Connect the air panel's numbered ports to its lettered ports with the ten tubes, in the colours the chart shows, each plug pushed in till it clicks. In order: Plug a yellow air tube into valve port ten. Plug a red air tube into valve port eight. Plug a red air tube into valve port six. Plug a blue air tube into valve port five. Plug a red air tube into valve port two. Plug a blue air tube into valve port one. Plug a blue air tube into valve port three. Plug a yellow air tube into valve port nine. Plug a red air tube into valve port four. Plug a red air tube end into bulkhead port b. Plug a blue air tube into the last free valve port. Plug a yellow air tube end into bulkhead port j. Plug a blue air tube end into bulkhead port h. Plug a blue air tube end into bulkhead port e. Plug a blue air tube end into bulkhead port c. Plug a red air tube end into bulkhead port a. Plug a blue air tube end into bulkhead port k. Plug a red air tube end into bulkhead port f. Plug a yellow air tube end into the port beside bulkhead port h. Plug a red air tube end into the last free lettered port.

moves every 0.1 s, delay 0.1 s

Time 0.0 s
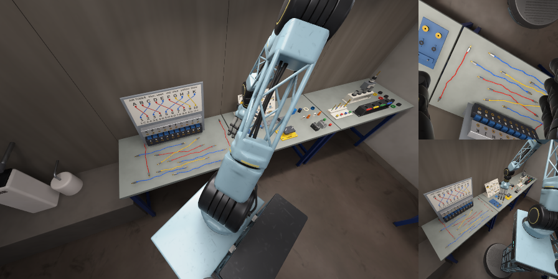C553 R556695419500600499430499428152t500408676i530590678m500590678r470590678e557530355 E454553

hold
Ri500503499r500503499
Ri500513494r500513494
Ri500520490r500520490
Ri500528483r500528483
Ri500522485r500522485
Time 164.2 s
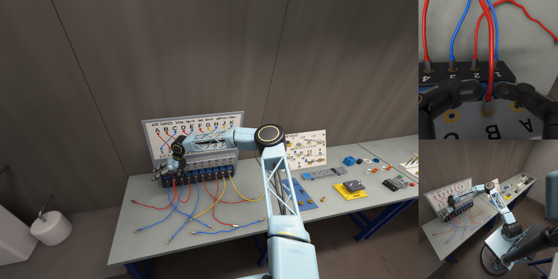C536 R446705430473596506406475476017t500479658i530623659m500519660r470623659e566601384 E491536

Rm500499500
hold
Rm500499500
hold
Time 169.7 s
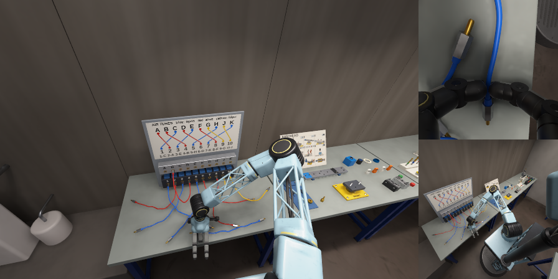C536 R492752364500600500505500400002t500486658i530625657m500511660r470624657e586618383 E491536

Rt500516489i500492506m500474482r500492506
Ri500492506r500492506
Rt500515491i500492506m500477484r500492506
Ri500492505r500492505
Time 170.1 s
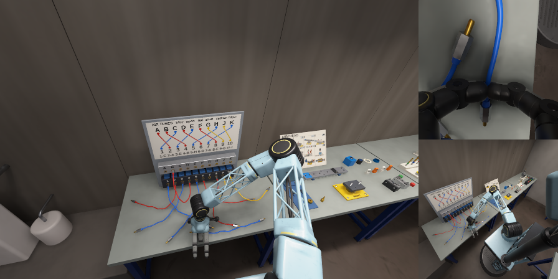C536 R492752364500600500505500400000t500488656i530616664m500506658r470617663e586618383 E491536

Ri500492505r500492505
Ri500492505r500492505
Ri500492505r500493504
R500499499i500492505r500493504
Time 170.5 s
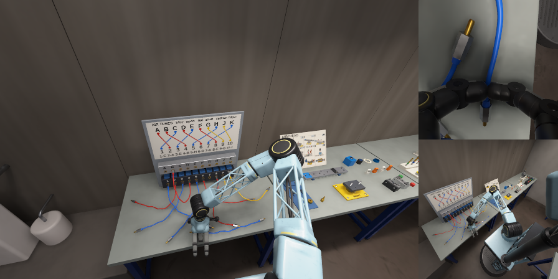C536 R492752364500600500505500400000t500488656i530607670m500507658r470607669e586618383 E491536

R500496499i500492504r500493504
R500492500t500515491
R501487500m500476484r500494503
R500484500i500497501r500495503e504490497
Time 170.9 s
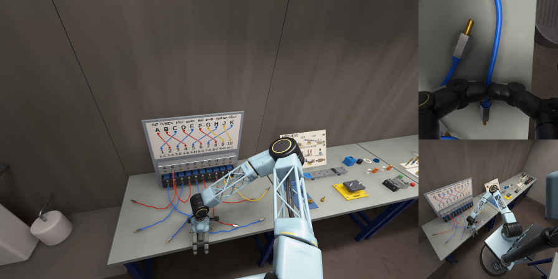C536 R492750364500600500505500400000t500489656i530597675m500507658r470599674e586617383 E491536

R500482500t500516490m500476483e504489497
R500484500r500498501e503489497
R500488500
R500494500
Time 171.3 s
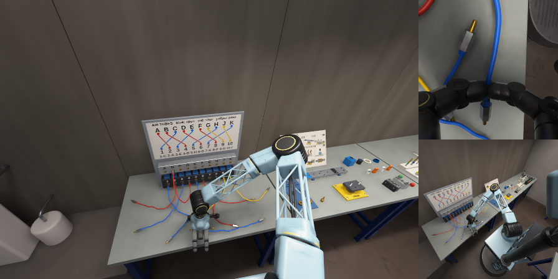C536 R492744364500600500505500400000t500489657i530595676m500507659r470595676e588612381 E491536

hold
hold
hold
hold
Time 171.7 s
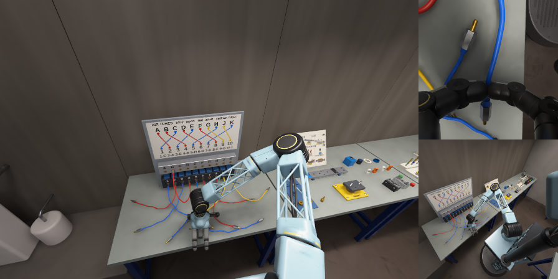C536 R492742364500600500505500400000t500489657i530594676m500507659r470594676e588610381 E491536

R501493501500501500500
R504485505500503500500
R512475515498509501500e521482488
R520468525497514501500e534479482
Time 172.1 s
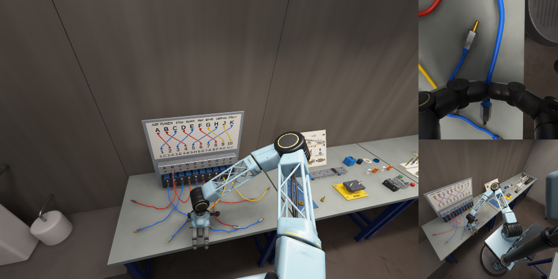C536 R492739365500600500503500400000t500489657i530594676m500507659r470594676e589607380 E491536

R528464535496518502500m500475483e541478476
R531464541496522502500e542480474
R533467545496525503500e542485473
R532472548496528504500m500475482e537491475
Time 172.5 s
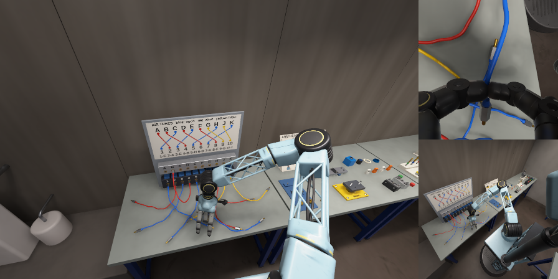C536 R503725379497600496477495403000t500489657i530594676m500507659r470594676e605599371 E491536

R527481550495531505500e530500481
R519492550496534505500e521508489
R509508548497535506500
R501520545498535506500
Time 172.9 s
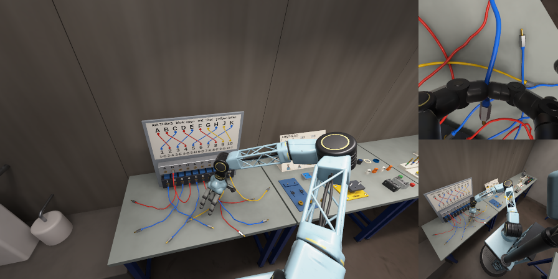C536 R514716399487599492437486424000t500489657i530594676m500507659r470594676e618598363 E491536

R494529545499533506500e494523511
R490533546500530506500e490527514
R489531544500523505500e487527515
R491525538501515503500e486523514
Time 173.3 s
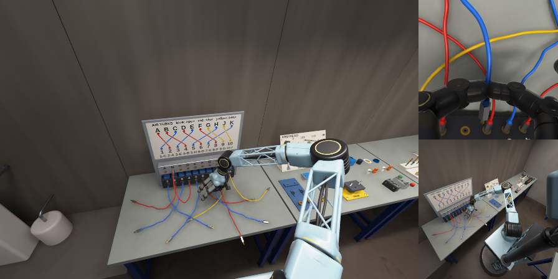C536 R512727419477597498410478463000t500489657i530594676m500507659r470594676e617608366 E491536

R493517527502507501500e489516510
R496511516502502500500e493510506
R498505508
hold
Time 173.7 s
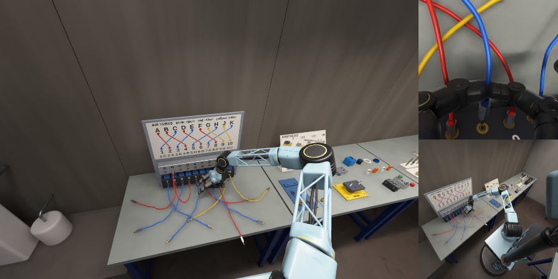C536 R509735432474597502406475476000t500489657i530594676m500507659r470594676e612616371 E491536

hold
hold
hold
R498500503
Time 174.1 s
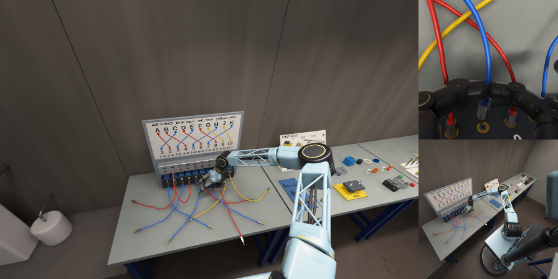C536 R509735432474597503406476475000t500489657i530594676m500507659r470594676e611616371 E491536

R496500505
R495501507
R496501507
R497503508
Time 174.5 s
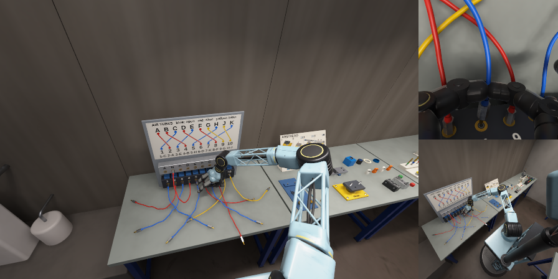C536 R507736434474597503406476475000t500489657i530594676m500507659r470594676e610617372 E491536

R496504508
R497504507
R499501506
R502499504
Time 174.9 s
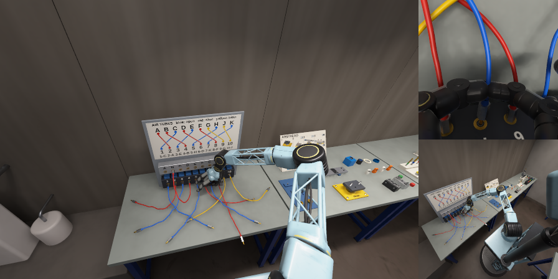C536 R506737437474597502406476475000t500489657i530594676m500507659r470595676e607619374 E491536

R505498504500501500500
Rt500514491m500478485
R502498501t500515490m500476483
Rt500516490m500475482
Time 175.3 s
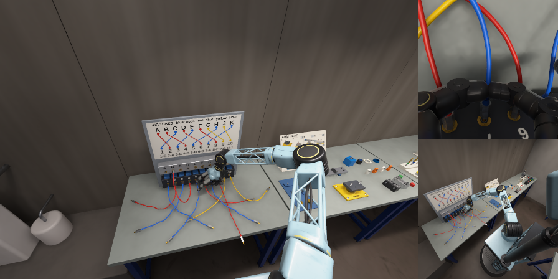C536 R507737439474597503406475476000t500489657i530594676m500507659r470595676e608619374 E491536

hold
R501500501
R500499504m500473480
R499499507e501506500
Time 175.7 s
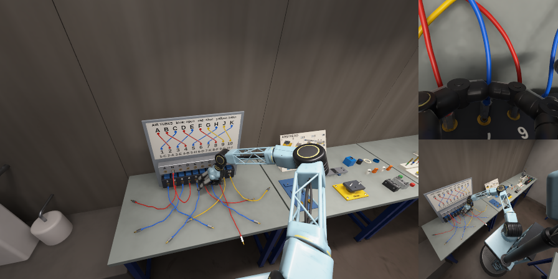C536 R507736439474597503406476476000t500489657i530594676m500508660r470595676e608618374 E491536

R499499509e498507502
R499500511
R498500511
R498500512
